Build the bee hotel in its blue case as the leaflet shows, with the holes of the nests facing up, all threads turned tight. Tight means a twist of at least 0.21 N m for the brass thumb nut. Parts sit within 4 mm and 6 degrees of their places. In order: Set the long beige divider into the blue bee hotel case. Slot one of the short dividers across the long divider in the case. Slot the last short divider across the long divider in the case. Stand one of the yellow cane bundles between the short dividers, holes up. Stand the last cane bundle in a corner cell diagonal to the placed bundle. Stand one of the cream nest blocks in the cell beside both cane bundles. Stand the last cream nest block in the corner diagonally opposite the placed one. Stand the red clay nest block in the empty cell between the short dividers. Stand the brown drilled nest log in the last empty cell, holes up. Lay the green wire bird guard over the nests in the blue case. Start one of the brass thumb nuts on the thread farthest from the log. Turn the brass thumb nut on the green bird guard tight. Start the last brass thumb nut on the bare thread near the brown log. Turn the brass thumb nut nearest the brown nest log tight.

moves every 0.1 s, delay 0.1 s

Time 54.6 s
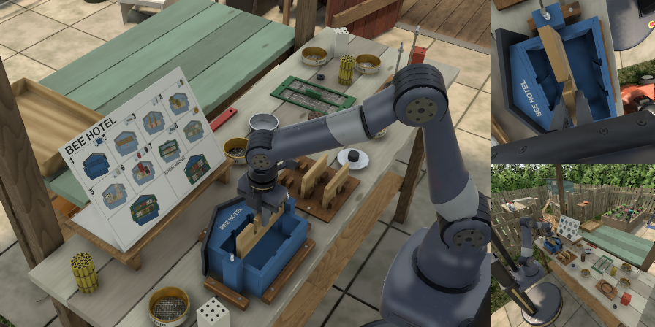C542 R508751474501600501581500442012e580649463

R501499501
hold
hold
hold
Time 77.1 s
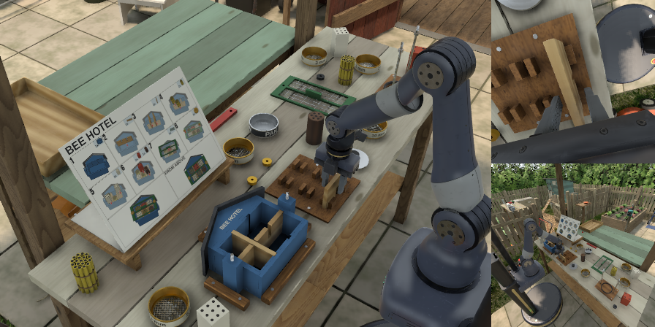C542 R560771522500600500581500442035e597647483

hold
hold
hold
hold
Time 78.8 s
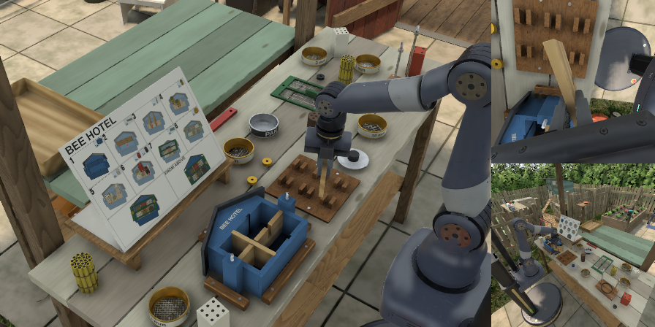C542 R549744508500600500599500484011e608641467

R483490482500482500500
R484490482500482500500
R485488482500482500500
R486486483500482500500
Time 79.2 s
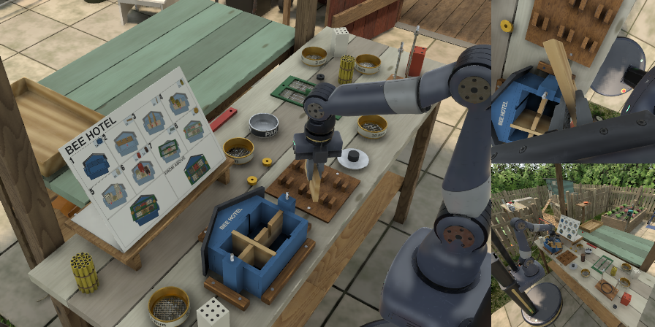C542 R541739500501600500599499512011e607641465

R485485485499482500500
R484488485499481500500
R482495483500482501500
R480501482500482501500
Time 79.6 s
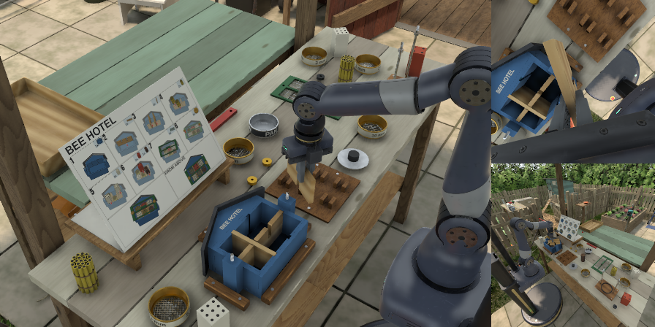C542 R534734493501600500592499540011e605641463

R479506482500482500500
R479510481500481500500
R481514482500482500500
R483517483500484501500
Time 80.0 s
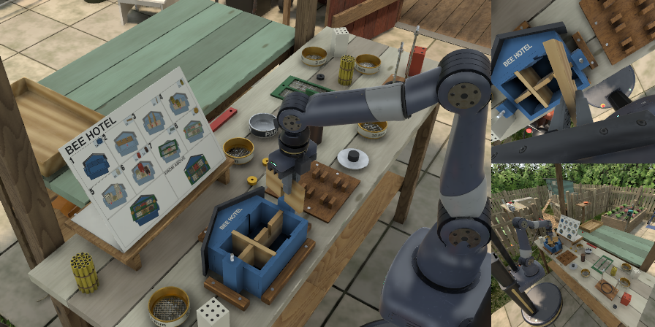C542 R524736484501600501577499564011e599642463

R486518486500486501500
R490519490500488500500
R494518494499493500500
R497516497499497500500
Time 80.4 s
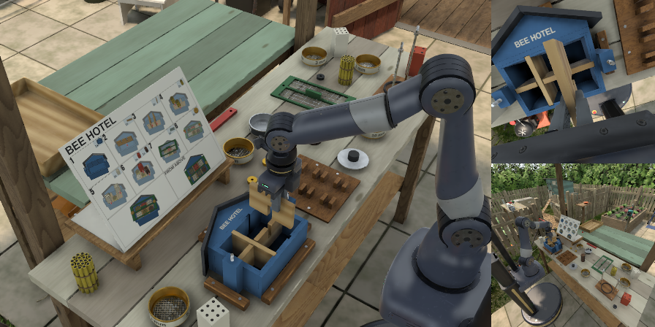C542 R518744478501600501561499579011e591645463

R500508499
R501502500
R501499500500500501500
hold
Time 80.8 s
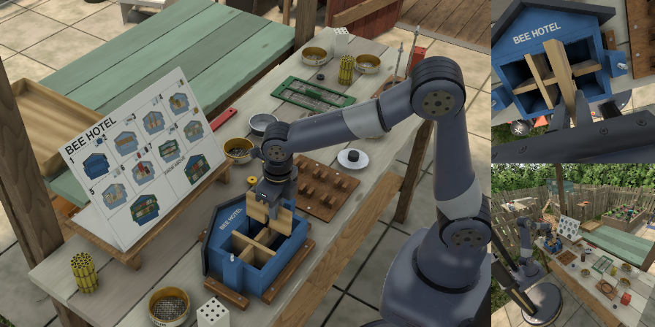C542 R517749477501600500559500581011e588646463

hold
hold
hold
R501499501
hold
R501499501
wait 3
R501501501501500500500
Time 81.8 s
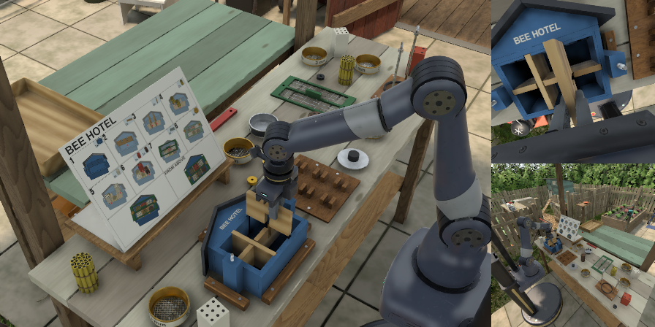C542 R517749477500600500559500581011e588646463

R501503501
R501504501
R501504501
R501505500
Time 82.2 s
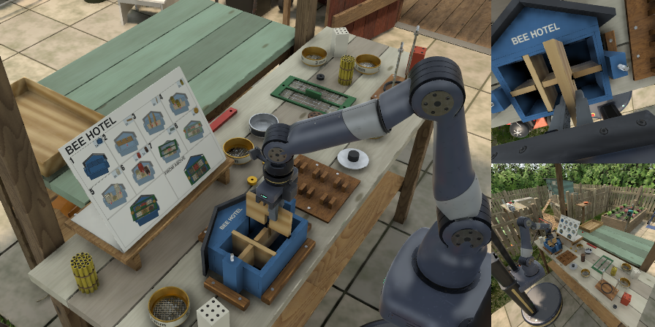C542 R517750478500600501559499581011e587646463

R501505500
R501505500
R501499501
hold
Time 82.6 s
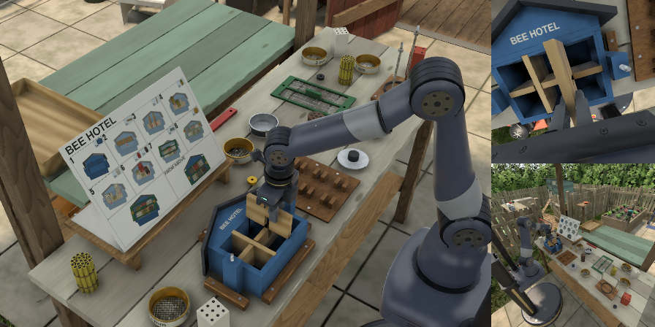C542 R517752477499600502559499581011e587646463

hold
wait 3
R501499500
R501497499500499499500
R501496499499499499500
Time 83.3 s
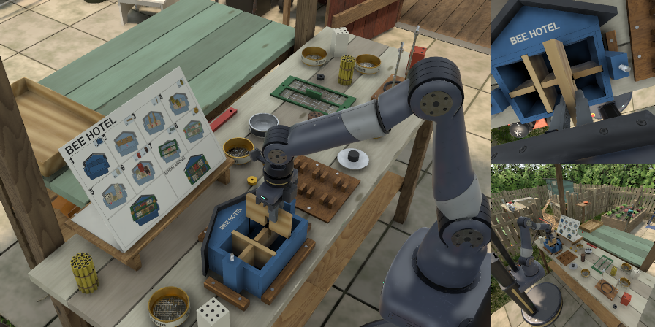C542 R517751477500600501558499581011e587646463

R501499500
R501502501
R501504500
R501505500
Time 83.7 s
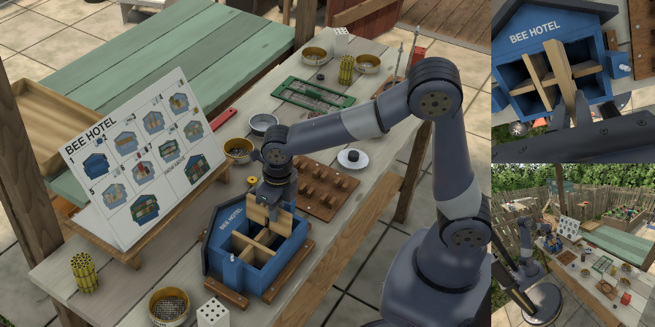C542 R517751477501600500558499582011e587646463

hold
hold
hold
R501505500
R501511500
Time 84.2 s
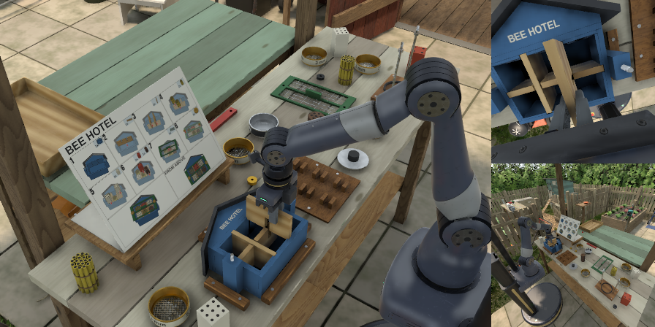C542 R517752477501600500558499582011e586647464

R501517501
R501521501
R500523501
R500522501
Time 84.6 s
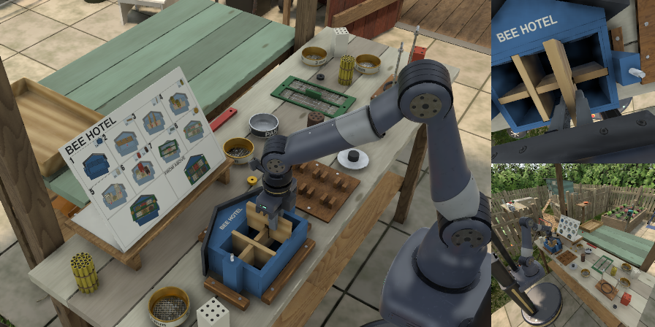C542 R517760477501600500558499582011e582648464

R501519501501500500500
R501516500
R501512500
R501508501
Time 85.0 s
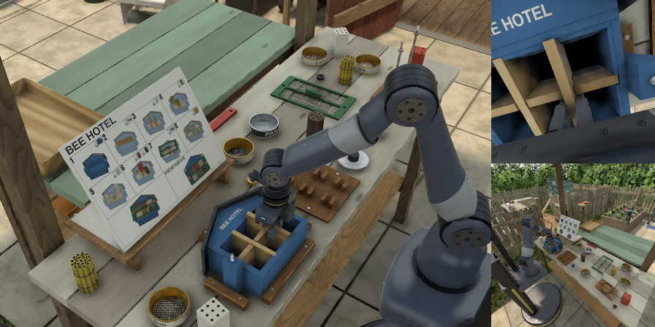C542 R517769477501600501558499581011e577651465

hold
R501501501500500501500
hold
hold
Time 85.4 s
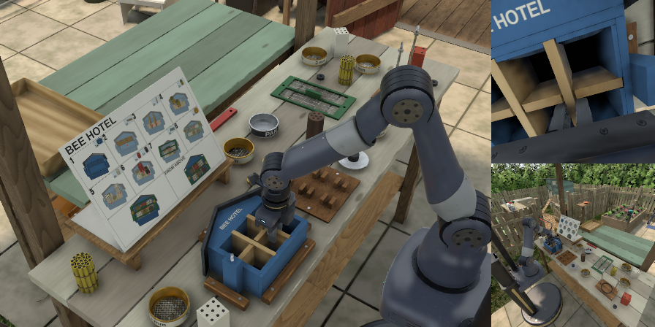C542 R517771477501600500558499582011e575652466

R501501500500500500513
R501498500
R501489500
R501478500
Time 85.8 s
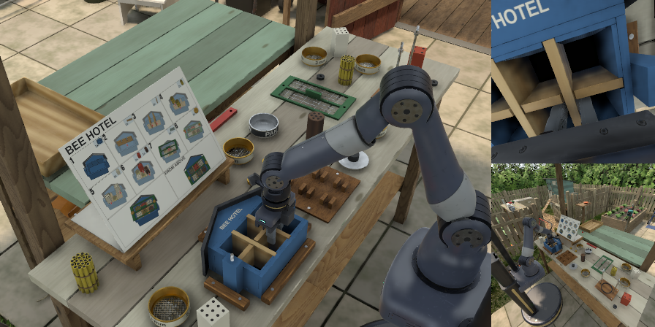C542 R517771477501600500558499582024e576652466

R501468501
R502461503
R506459511
R510462521500499500540
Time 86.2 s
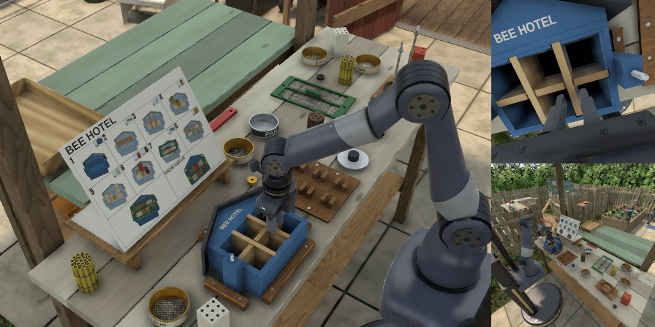C542 R517758478501600500558499582024e583648464

R514469532500499500540
R517477539500500500540
R518489541500500500540
R519499543
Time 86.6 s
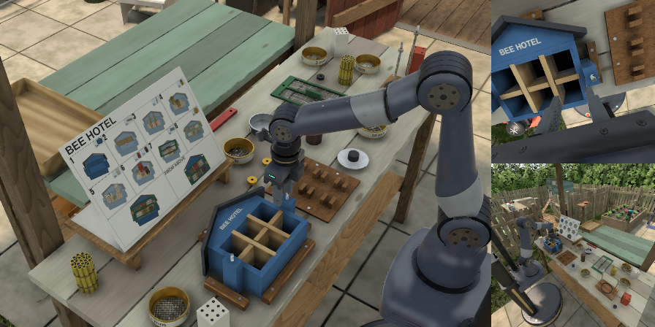C542 R522744491501600500557500582045e593644467

R520505544
R521506545501499500500
R519504546
R517501546500499500500
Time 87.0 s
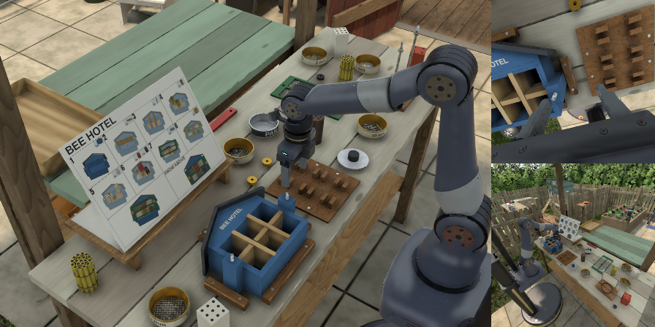C542 R531745510500600500557500582076e595644472

R514499544
R513499541
R511498536
R509498530
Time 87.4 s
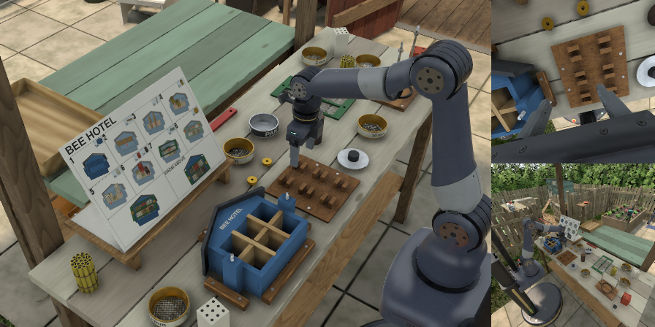C542 R537745529500600500556500583076e594646480

R506498522
R504499516
R503499508
hold
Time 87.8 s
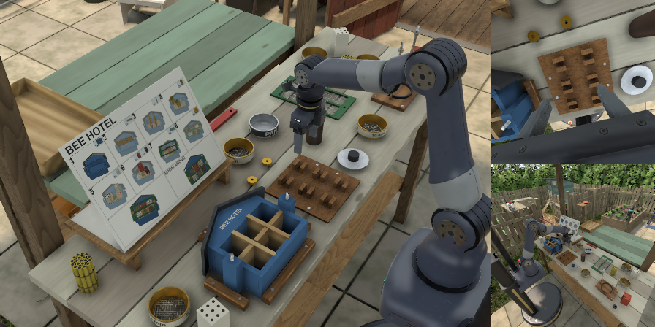C542 R540745540501600500556500583076e593648485

hold
hold
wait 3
R500500499
hold
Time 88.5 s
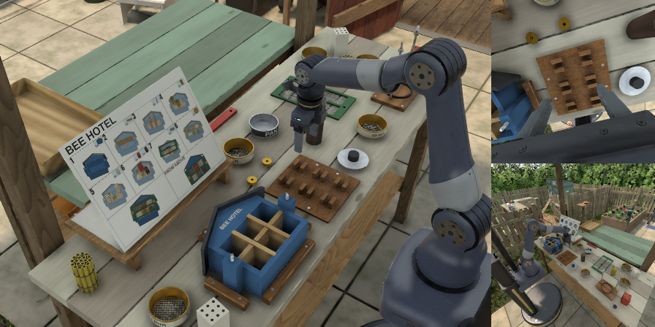C542 R541745541501600500556500583076e593648486

hold
hold
B501497500
B504489499
B508478497
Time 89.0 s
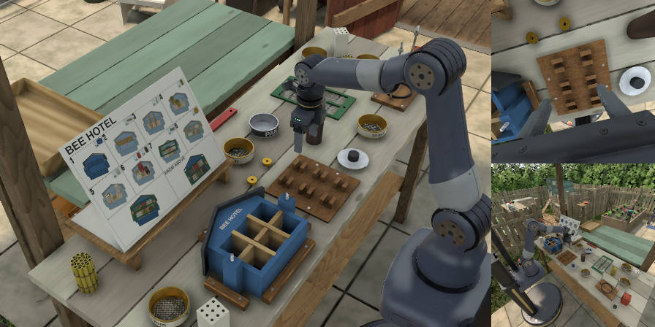C542 R540745540501600500556500583076e593648486

B512467495
B515457494
B517450494
B519444493
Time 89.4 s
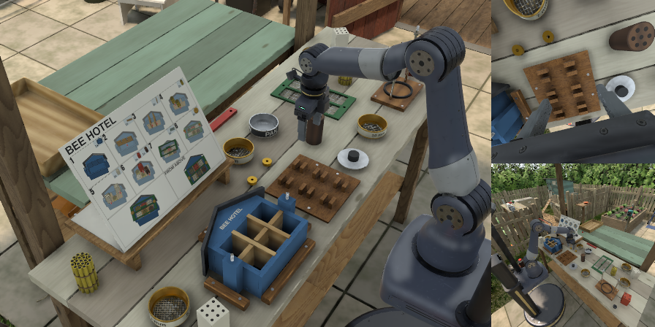C542 R545745556501600500557499582076e597648500

B521441492
B521441492
B520442492
B518447493
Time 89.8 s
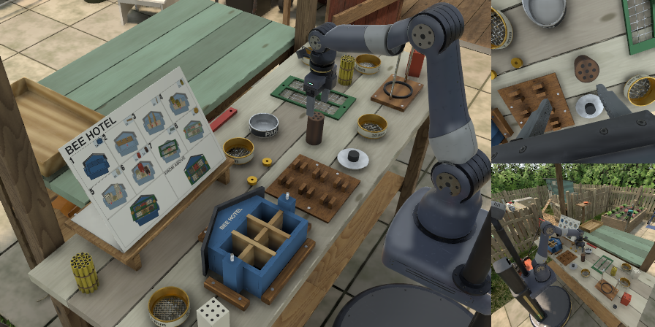C542 R554745584501600500559500581076e605648528

B516454494
B514461495
B510471496
B506482498
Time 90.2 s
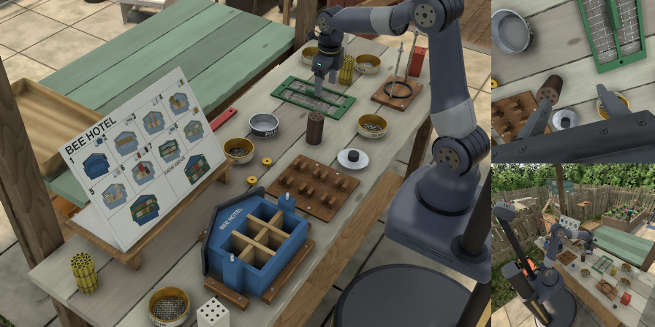C542 R562745608500600500560500580076e611648550

hold
hold
R501499500 B500500500
R505500510
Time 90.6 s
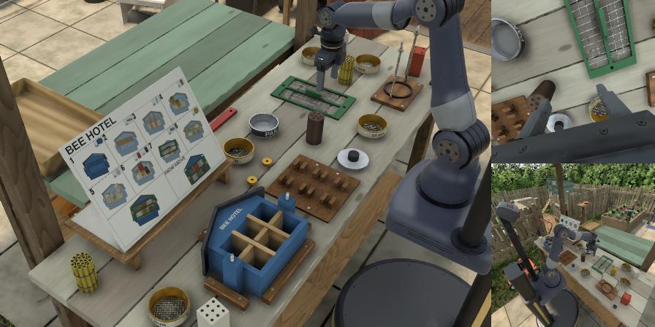C542 R563745612500600500561500579076e613648555

R510500521
R515501531
R518501538500499500500
R520501544
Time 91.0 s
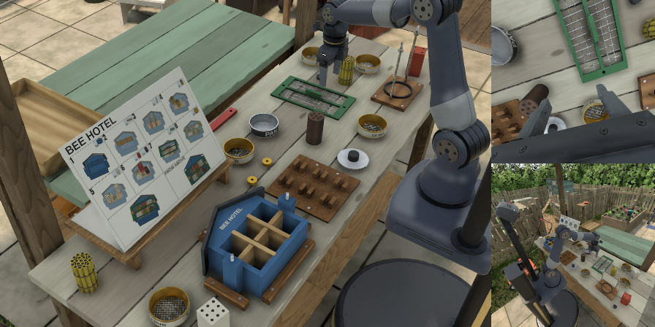C542 R567745621501600500561500579076e613650559

R521502547
R521503547501499500500
R522503546
R521504546
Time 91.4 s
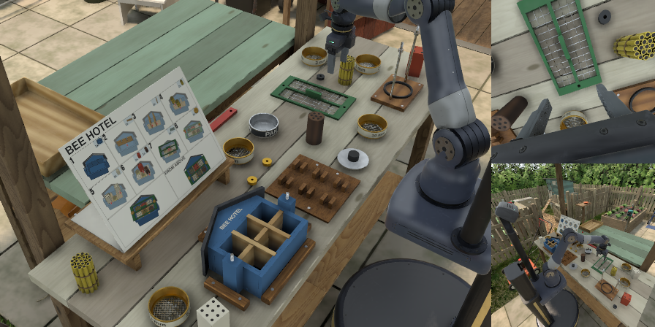C542 R576746641500600500559500580076e613656572

R521505546
R520506543501499500500
R518507538
R515509532
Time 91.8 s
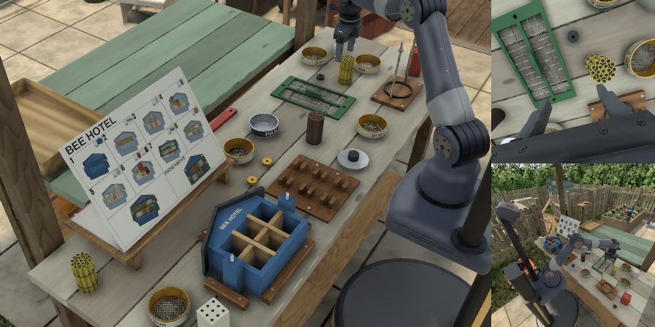C542 R585748661500600500559500581076e615666585

R511510524
R507510515
R504509508
R502505503
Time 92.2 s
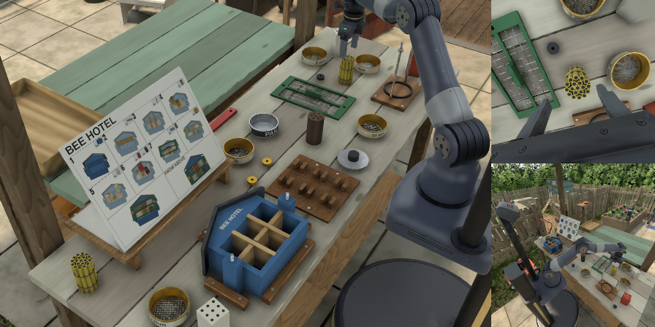C542 R590753673500600500559500581076e616675594

hold
R501499499
hold
hold
hold
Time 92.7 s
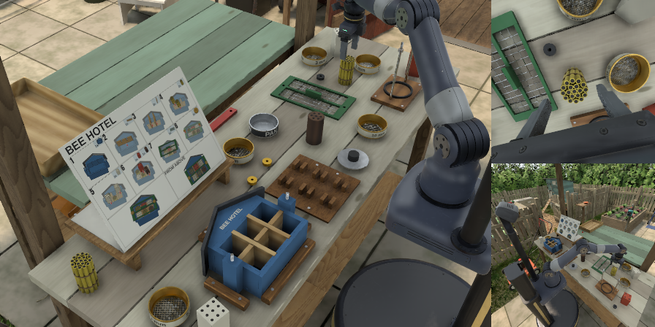C542 R591755674500600501559499581076e616676594

R500507499
R501514500
R501518501500499501500
R501517500
R500514499500500500500
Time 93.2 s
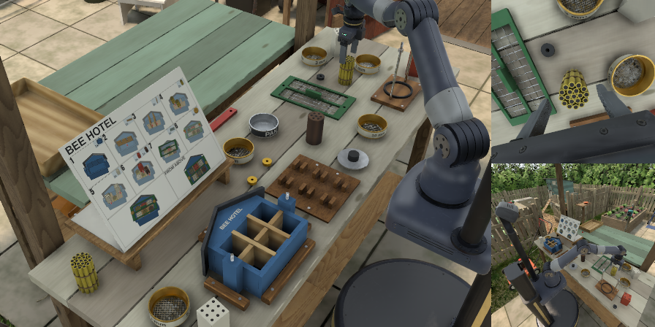C542 R591760674500600500558500581076e616678596

R500509499
R500504499
hold
hold
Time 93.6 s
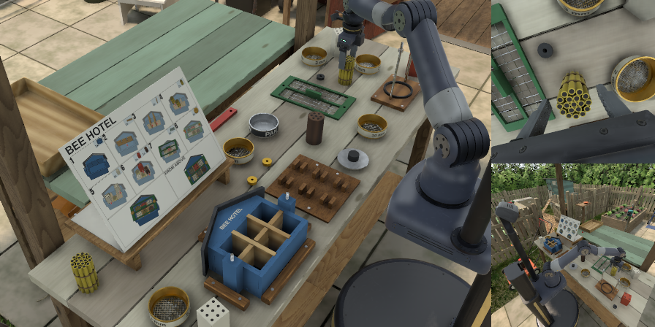C542 R591765674500600500558500581076e615680597

R501499499500500500469
hold
hold
hold
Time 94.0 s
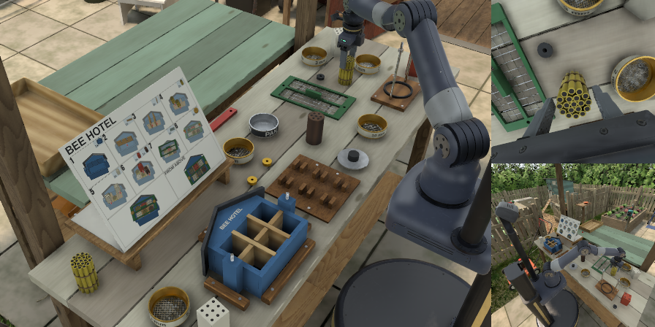C542 R591765674500600500558500581058e615680597

hold
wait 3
R499489495
R498479489
R496474476500499500500
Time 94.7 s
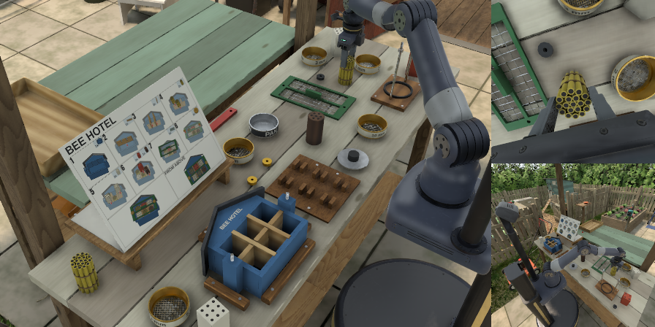C542 R591763673500600500558500581051e615678596

R494473463500498500500
R492472456500498500500
R491472453500498500500
R490471453499497500500
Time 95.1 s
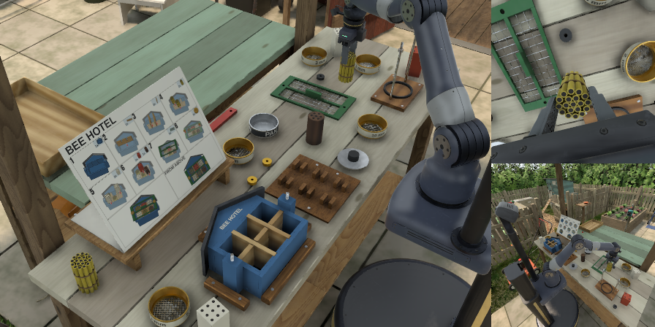C542 R588752659500600501556499583051e616665584

R491470454499497500500
R493470455499498500500
R495469454500498500500
R496469455500497500500
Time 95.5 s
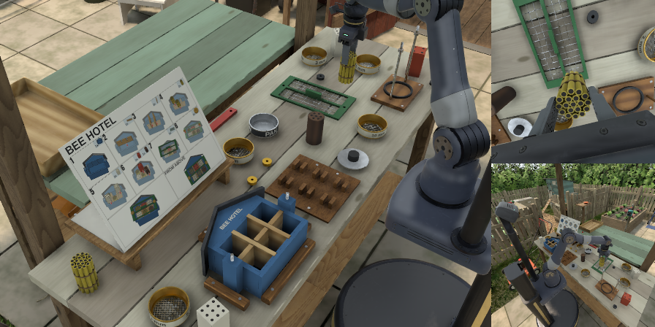C542 R584739639500600501553500585051e619652567

R497470458
R498475465499498500500
R498480471
R498485477
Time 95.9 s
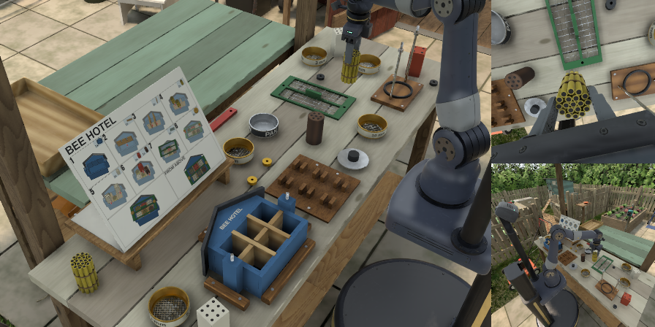C542 R582726621500600501550499587051e624644550

R499489483
R500494491
hold
hold
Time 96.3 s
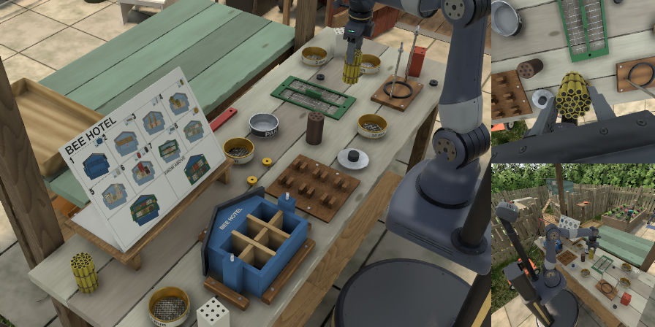C542 R581722614500600500550500587051e626642544

hold
hold
B500502500
B499507500
B498514500
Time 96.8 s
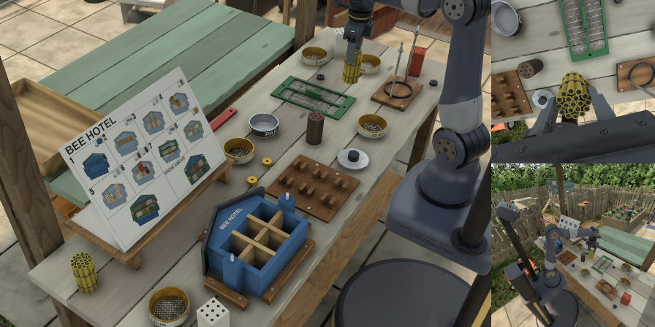C542 R581722614500600500550500587051e626642544

B496522500
B495530500
B494537500
B494543501
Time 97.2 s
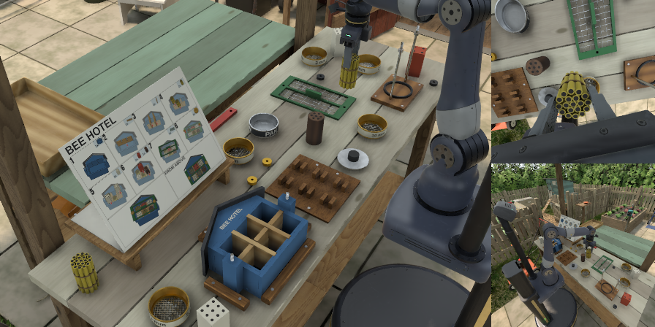C542 R577722606500600500550500587051e622642536

B493548501
B491553500
B490558500
B490562500
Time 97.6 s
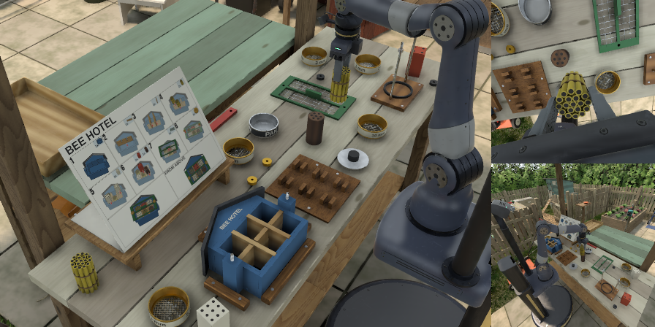C542 R567722587500600500550500587051e612642517

B490565501
B490566501
B490568500
B489569500
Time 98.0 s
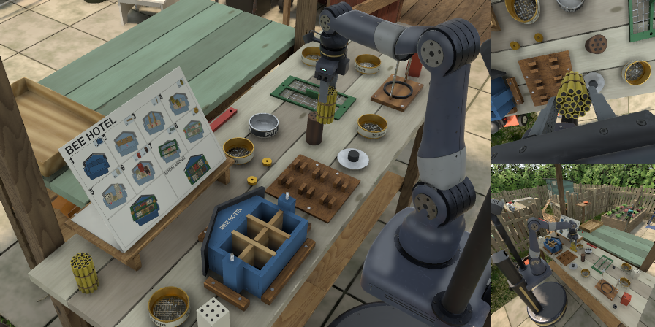C542 R554722561500600500549500587051e599642491

B489569501
B489569501
B490567500
B490564500
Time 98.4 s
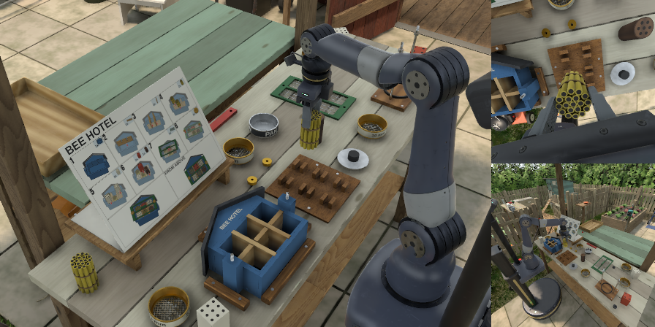C542 R540722533500600500549500587051e585642464

B490560500
B491555501
B492551501
B493546500
